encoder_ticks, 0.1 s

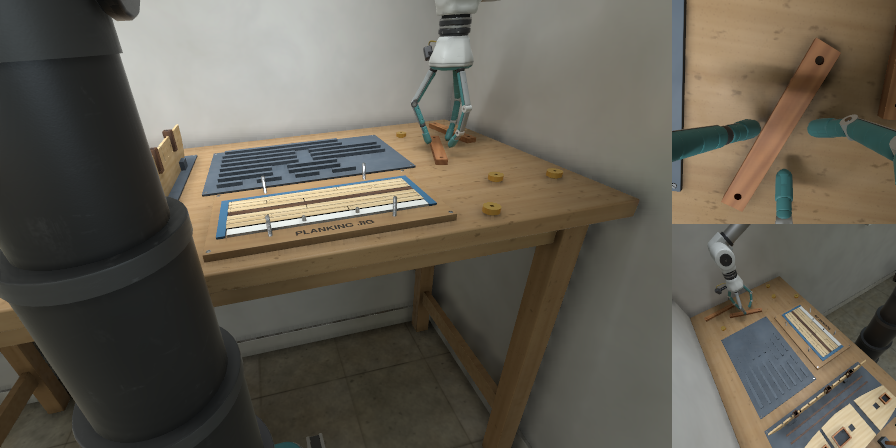R joints 35 70 -58 72 -100 65 -69, 450 -524 850, 0 1 -100, -37 -93 -1, 46, tips 0 -30 200, 26 15 200, -26 15 200. Torso joints 528. Base. Camera -242 -130 1070, 86 -17 -49, -23 -97 -6
2449,2841,1387,2870,908,2790,1268,46,0,-30,200,26,15,200,-26,15,200,528,0,0,2048

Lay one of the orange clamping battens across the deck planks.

2443,2828,1384,2854,906,2777,1262,47,0,-30,200,26,15,200,-25,14,200,528,0,0,2048
